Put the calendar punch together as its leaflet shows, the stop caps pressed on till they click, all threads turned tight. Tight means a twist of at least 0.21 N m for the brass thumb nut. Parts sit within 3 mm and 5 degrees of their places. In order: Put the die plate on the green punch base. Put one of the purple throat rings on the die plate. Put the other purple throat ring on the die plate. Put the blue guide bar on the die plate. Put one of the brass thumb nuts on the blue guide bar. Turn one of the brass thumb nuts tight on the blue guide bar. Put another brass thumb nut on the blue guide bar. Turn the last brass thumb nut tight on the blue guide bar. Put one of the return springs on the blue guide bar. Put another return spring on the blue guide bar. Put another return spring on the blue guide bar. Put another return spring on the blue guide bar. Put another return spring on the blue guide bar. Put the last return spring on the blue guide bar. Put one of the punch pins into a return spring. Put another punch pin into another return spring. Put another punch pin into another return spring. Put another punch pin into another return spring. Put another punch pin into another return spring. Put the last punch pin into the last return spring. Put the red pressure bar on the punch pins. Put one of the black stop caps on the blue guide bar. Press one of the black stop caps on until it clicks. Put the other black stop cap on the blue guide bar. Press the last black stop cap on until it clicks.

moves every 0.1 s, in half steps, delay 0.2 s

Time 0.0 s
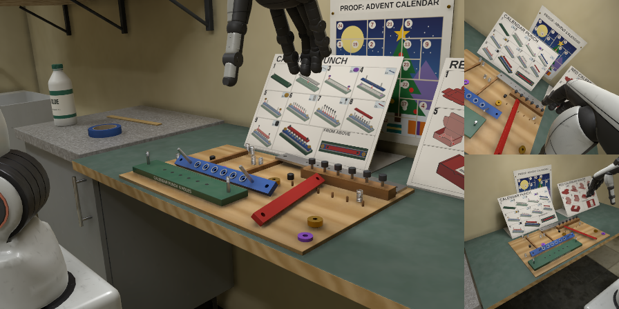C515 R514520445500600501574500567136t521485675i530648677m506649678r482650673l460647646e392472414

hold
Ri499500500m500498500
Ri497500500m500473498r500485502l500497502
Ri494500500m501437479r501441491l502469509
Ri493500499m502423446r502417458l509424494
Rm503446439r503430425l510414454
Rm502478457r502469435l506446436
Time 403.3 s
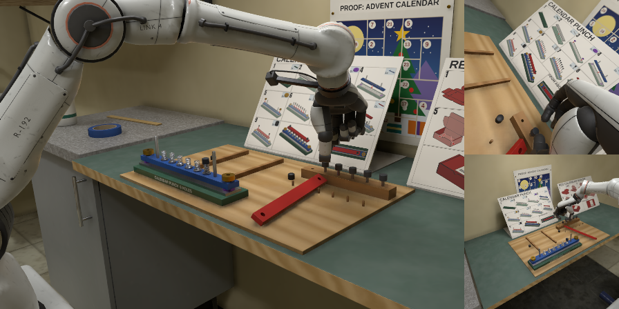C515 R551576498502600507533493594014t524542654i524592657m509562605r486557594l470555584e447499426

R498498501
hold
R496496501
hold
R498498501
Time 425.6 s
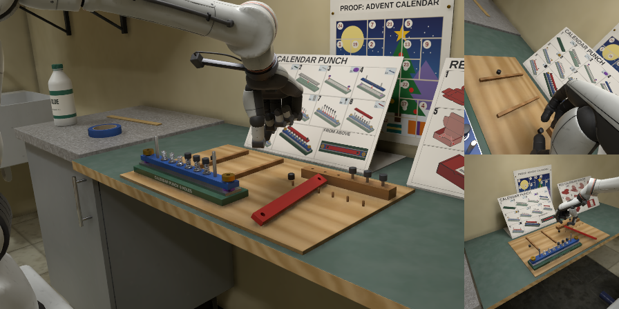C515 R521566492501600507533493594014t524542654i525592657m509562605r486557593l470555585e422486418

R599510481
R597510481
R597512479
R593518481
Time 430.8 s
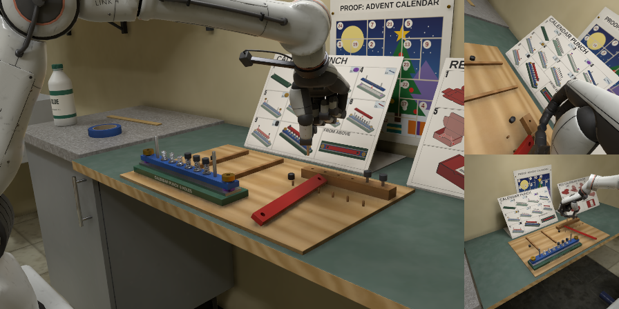C515 R534565491503600507534492594002t524549654i526581656m509564589r486560579l469559572e430489420

R400488522
R402488521
R402488523
R402488523
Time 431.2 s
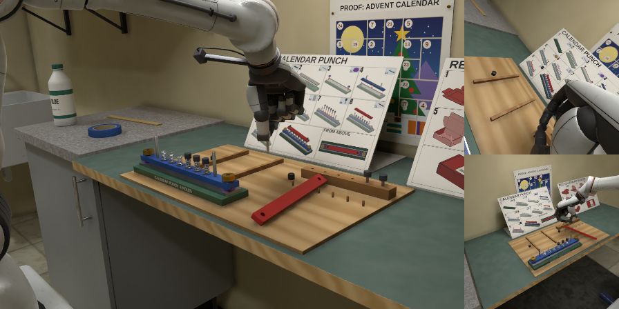C515 R512563497503600507534492594002t524549654i526581656m509564589r485561579l469559572e412483416

R400488524
R402488523
R404488522
R402492523
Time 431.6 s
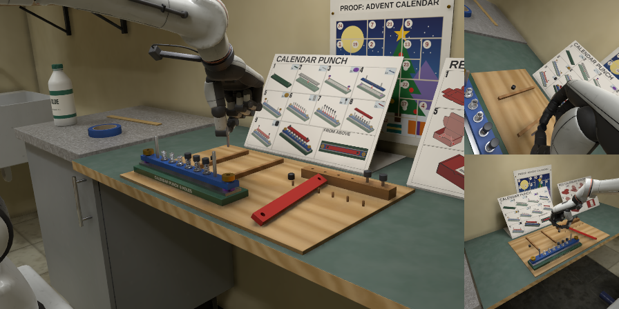C515 R491561502503600507534493594002t524549654i526581656m509564589r485561579l469559572e398482409

R402498523
R415510519
R445526513
R474530505
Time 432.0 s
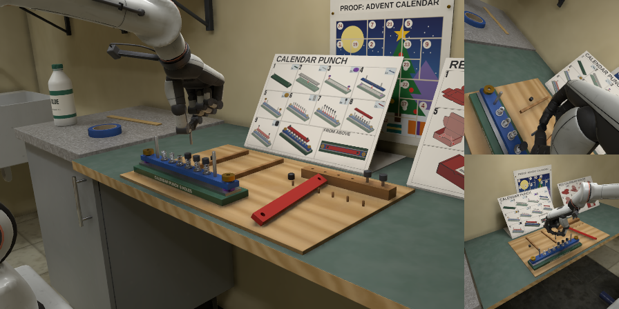C515 R470561507503600507534493594002t524549654i526581656m509564589r485561579l469559572e388483400

R492518501
hold
hold
hold
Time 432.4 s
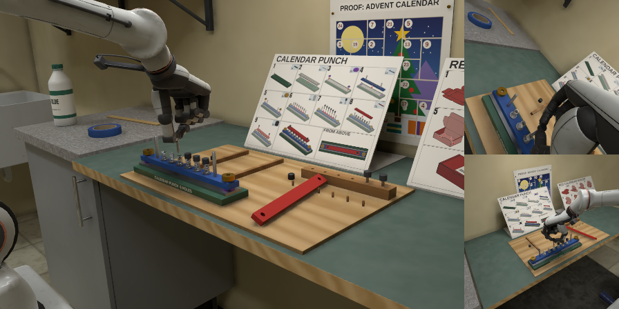C515 R467565508502600507533493594002t524549654i526581656m509564589r485561579l469559572e388483399

hold
hold
R502500499
hold
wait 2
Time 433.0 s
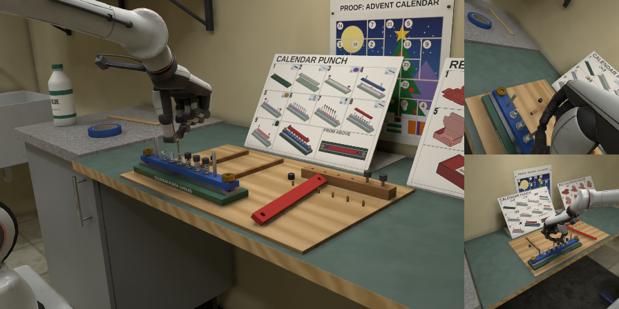C515 R467565508502600507533493594002t524549654i526581656m509564589r485561579l469559572e388483399

R499510498
R499520498
R499526498
R499526498
R499524498
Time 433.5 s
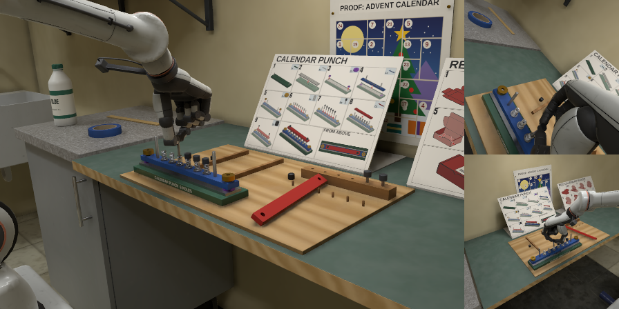C515 R467568508502600507533493594002t524549654i526581656m509564589r485561579l469559572e388483400

R501520497
R500512500
R500504500
hold
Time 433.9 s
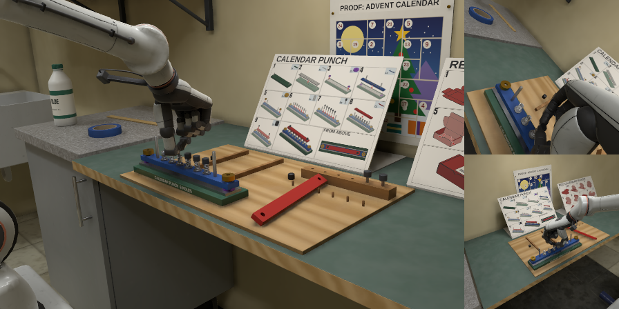C515 R467573508502600507533493594002t524549654i526581656m509564589r485561579l469559572e389482401

hold
hold
hold
R501506497
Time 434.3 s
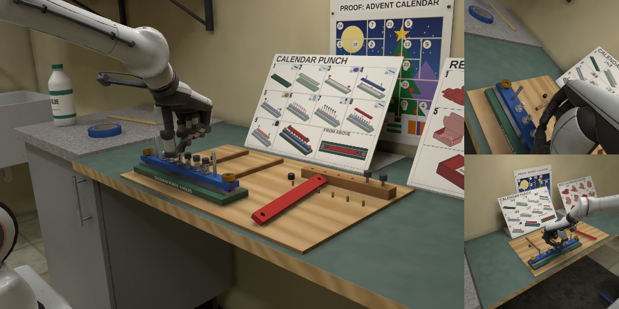C515 R467574508502600507533493594002t524549654i526581656m509564589r485561579l469559572e389482401

R499510498
R500508500
hold
hold
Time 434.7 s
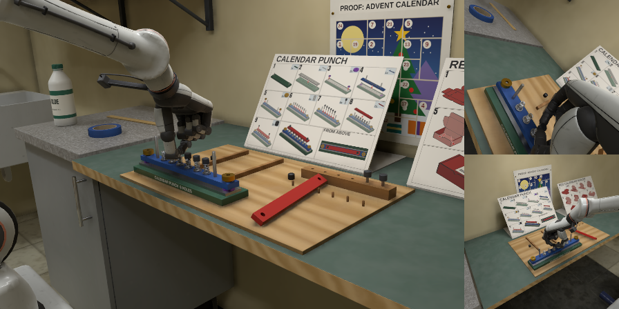C515 R467575508502600507533493594002t524549654i526581656m509564589r485561579l469559572e390482401

hold
Rt501503499i501497499
Rt500501500i500499500
Rt500499500i500501500
Rt500498500i500502500
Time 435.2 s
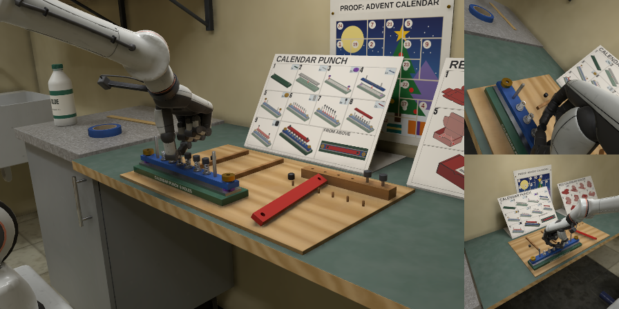C515 R467575508502600507533493594003t524549654i526582657m509564589r485561579l469559572e390482401

Rt500498499i500502499
Rt500497499i499503499
Rt500496500i499506500m500499506r500498505l501498505
Rt500497501m500499508l500498504
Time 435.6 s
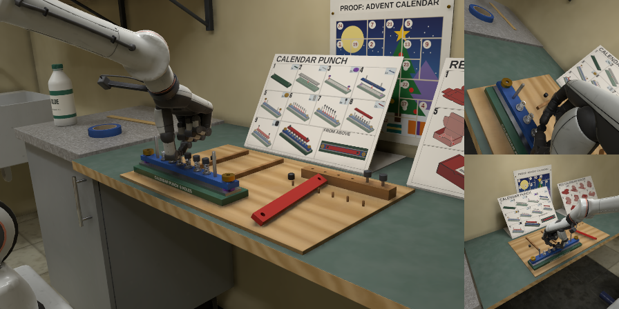C515 R467575508502600507533493594006t524547654i526584656m509564589r485561579l469559572e390482401

Rm500499508r500498510l501497508
Rm500500508r500498507l501499504
Rm500499508r500500505
Rm500500503r500500503l501500502
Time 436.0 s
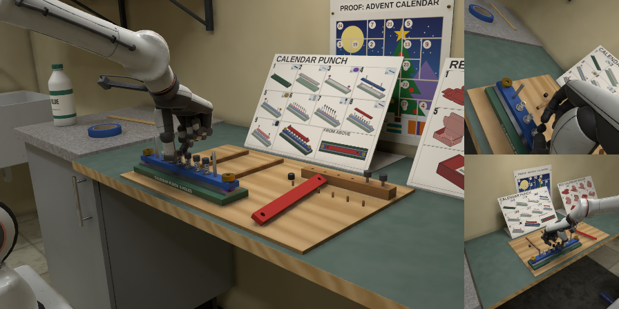C515 R467575508502600507533493594011t524543655i525590657m509562599r486558589l469556580e390482401

Rm499500503r500500503
Rl500500502
Rr500499502l500500503
R501486497t500499500i499502500m500500501
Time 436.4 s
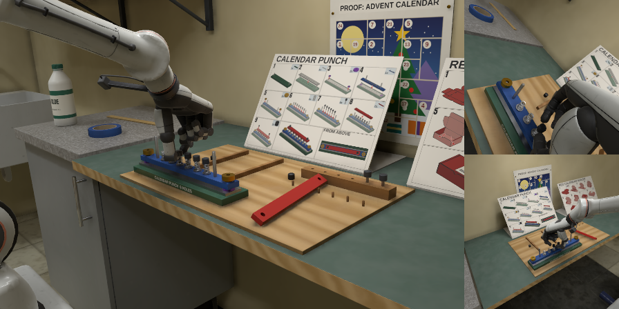C515 R467575508502600507533493594011t524543655i525590657m509562604r486558592l470556582e390482401

R503460497
R523444492
R555446483
R583462476
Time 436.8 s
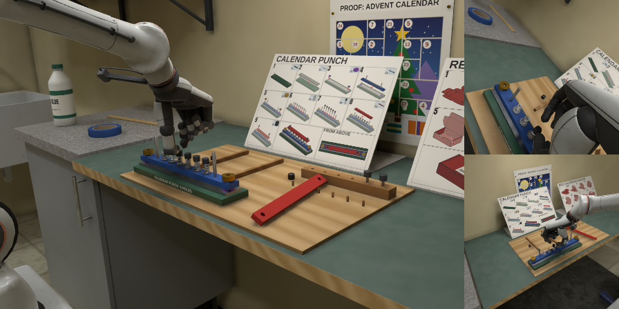C515 R468570507502600507533493594013t524543655i524592657m509562605r486557594l469556584e389482401

R596484471
R601500467
R601508467
R602508469
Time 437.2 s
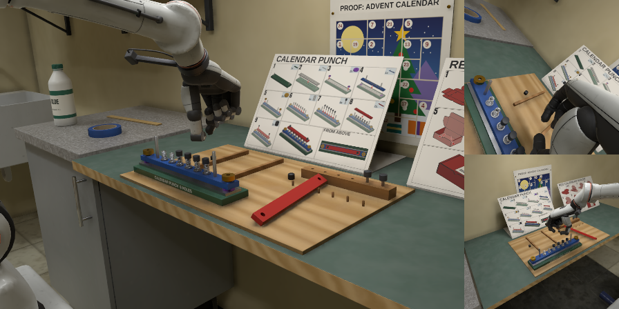C515 R489563501501600507533493594013t524543655i524592657m509562605r486557594l469556584e397482409

R600508470
R599508468
R597508469
R600508470
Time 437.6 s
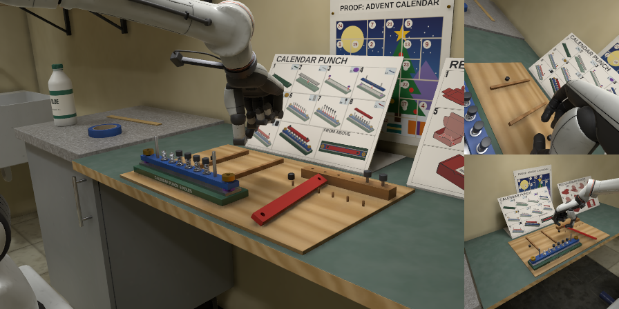C515 R508565495501600507533493594013t524543655i524592657m509562605r486557594l469556584e408483414

R600508470
R597508469
R599508468
R599508468
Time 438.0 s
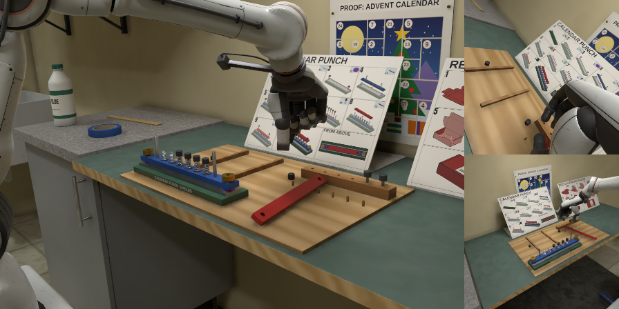C515 R531567489501600507533493594013t524543655i524592657m509562605r486557594l469556584e425487418

R598508471
R598510471
R596514471
R580522475
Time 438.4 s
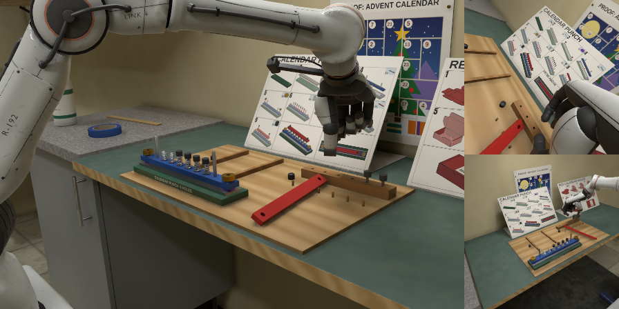C515 R553569482501600507533493594013t524542655i524592657m509562605r486557594l469556584e444496420

R551532482
R523528492
R506512498
R498500501
